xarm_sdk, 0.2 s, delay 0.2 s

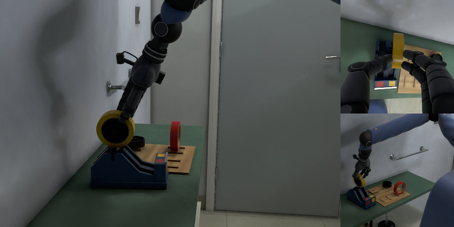R 884 95 979, 47 -8 -88, 27 -94 23, 20, tips 0 -21 176, 15 22 177, -15 21 177. Base. Camera 411 1140 1236, 30 -93 -22, -95 -31 1
arm.set_servo_cartesian([883.6, 95.2, 978.6, 165.2, -24.8, 22.3])
arm.set_gripper_position(111)
arm.move_thumb(0.0, -21.2, 175.7)
arm.move_index(15.2, 21.6, 177.3)
arm.move_middle(-15.2, 20.7, 177.5)
base.move(0.0, 0.0, 0.0)

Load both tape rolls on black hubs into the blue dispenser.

arm.set_servo_cartesian([883.1, 98.2, 975.7, 167.0, -24.6, 21.8])
arm.set_gripper_position(28)
arm.move_thumb(0.0, -8.7, 170.8)
arm.move_index(15.2, 12.1, 174.3)
arm.move_middle(-15.2, 10.1, 173.8)
